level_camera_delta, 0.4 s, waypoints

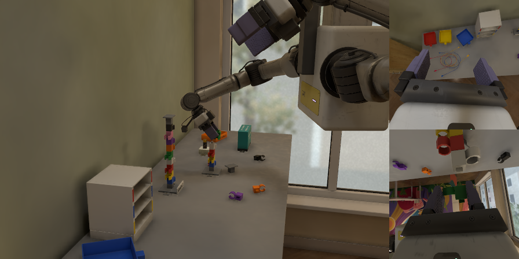R 85 465 1701, 61 78 -14, 19 3 98, 47. L 102 36 829, -76 63 17, 41 26 87, 94. Base. Camera 643, 0 25 97, 100 0 0

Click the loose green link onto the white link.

R477515508500507488493 L500500500 B500500500
